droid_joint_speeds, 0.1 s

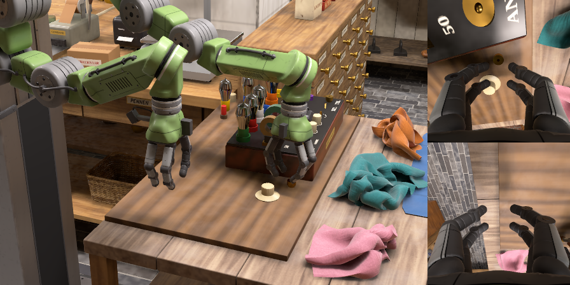R joints 11 -23 94 44 113 156 13, 472 -271 151, 0 0 -100, 0 100 0, 40, tips 18 -28 146, 18 28 146, -18 28 146, -18 -28 146. L joints -18 53 9 33 42 -115 -139, 657 -2 62, -1 -6 -100, 97 -26 0, 32, tips 19 24 147, 18 -24 147, -18 -24 147, -18 24 147. Torso joints 741. Base. Camera 1027 -1399 821, -34 84 -43, 93 37 0

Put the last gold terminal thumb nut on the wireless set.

[0.00, 0.00, 0.00, 0.00, 0.00, 0.00, 0.00, 0.68, 0.000, 0.000, 0.000, 0.000, 0.000, 0.000, 0.000, 0.000, 0.000, 0.000, 0.000, 0.000, 0.01, -0.02, -0.07, 0.00, -0.06, 0.12, -0.08, 0.75, 0.000, 0.000, 0.000, 0.000, 0.000, 0.000, 0.000, 0.000, 0.000, 0.000, 0.000, 0.000, 0.000, 0.000, 0.000, 0.00]
